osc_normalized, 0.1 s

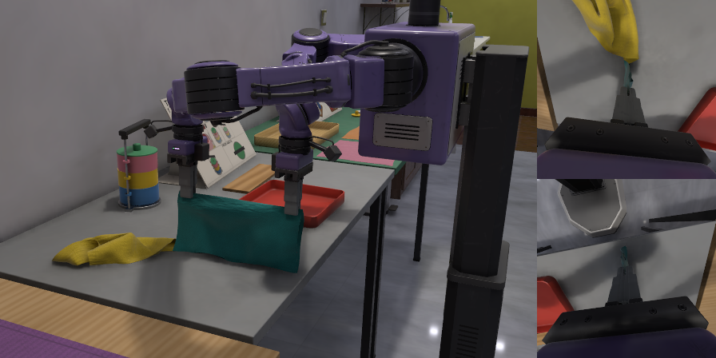R 259 171 145, 0 6 -100, 0 100 6, 2. L 513 170 145, 0 6 -100, 0 -100 -6, 2. Base. Camera -153 1262 577, 38 -88 -30, -92 -40 1

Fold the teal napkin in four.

[-0.001, -0.053, -0.047, 0.042, 0.000, 0.005, 0.99, 0.002, -0.055, -0.046, 0.044, 0.003, -0.006, 1.00, 0.000, 0.000, 0.000]
